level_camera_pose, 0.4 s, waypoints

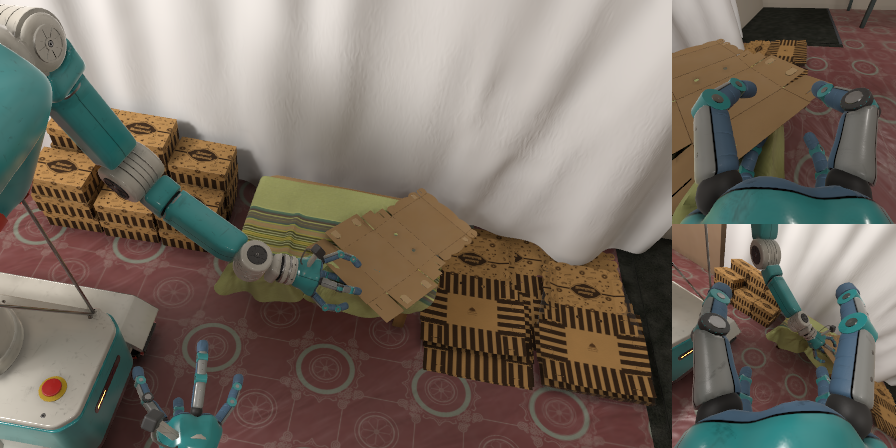R -153 817 357, -17 15 97, 93 35 11, 126, tips 0 -73 123, 72 0 123, 0 72 123, -72 0 123. L 106 1035 670, 95 33 -1, 22 -66 -72, 71, tips 0 46 123, 46 0 123, 0 -38 122, -45 0 123. Camera 1263, 6 78 63, 100 -7 0
R462704339483515597593535511126t500500500i500500500m500500500r500500500 L526759418595533499522434428071t500500500i500500500m500500500r500500500

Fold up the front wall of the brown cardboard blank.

L521756417590542486517439423089t500499500i499500500m500481499
